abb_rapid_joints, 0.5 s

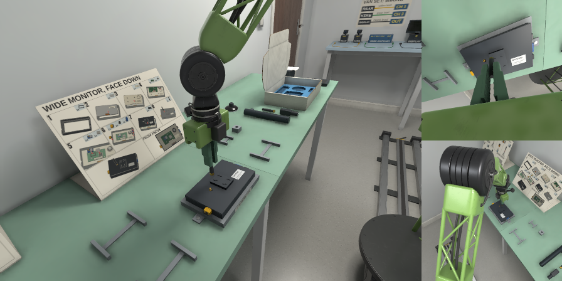R joints -10 44 99 0 37 -135, 875 141 898, 0 0 -100, -58 -81 0, 9. Torso joints 637. Base. Camera 810 582 1246, 11 -84 -52, -99 -9 -8
MoveAbsJ [-9.8,44.1,98.9,-0.2,37.2,-134.5], vmax, fine, tool0;
g_MoveTo 8.6;
Set_torso [636.7];
Set_base [0.0,0.0,0.0];

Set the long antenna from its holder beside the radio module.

MoveAbsJ [-11.6,45.1,97.7,0.0,37.1,-143.0], vmax, fine, tool0;
g_MoveTo 0.0;
Set_base [0.0,0.1,0.0];
